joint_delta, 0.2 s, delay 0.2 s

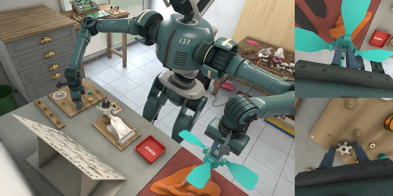R joints 84 55 -114 89 -93 61 -111, 466 -332 825, 0 1 -100, -55 -84 -1, 51. L joints 116 81 -105 107 -82 99 -152, 387 415 1076, -1 -1 -100, 2 -100 1, 13. Torso joints 431. Base. Camera 821 459 1615, -58 -47 -67, -68 73 7

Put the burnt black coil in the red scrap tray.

R574534530570520592489500 L500500500500500500500487 B500500500
